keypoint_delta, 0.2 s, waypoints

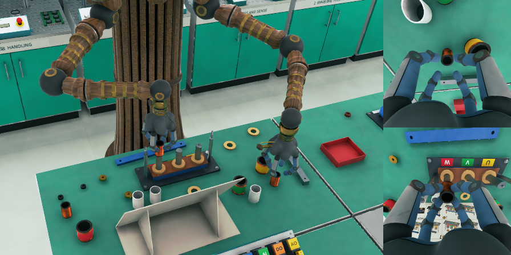R -62 1283 1367, 0 100 0, 93 0 -37, 33, tips 0 -27 178, 27 0 178, 0 26 178, -25 0 178. L 453 1378 1349, 0 100 0, -85 0 53, 52, tips 0 36 179, 36 0 179, 0 -36 179, -36 0 179. Base. Camera 1478, 4 65 76, 100 -6 0

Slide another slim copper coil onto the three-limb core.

R500512499513499495486499506t500507497i488500494m500487493r513500493 L500500500495500502503500497t500500499i500500500m500500500r500500500 B501501500
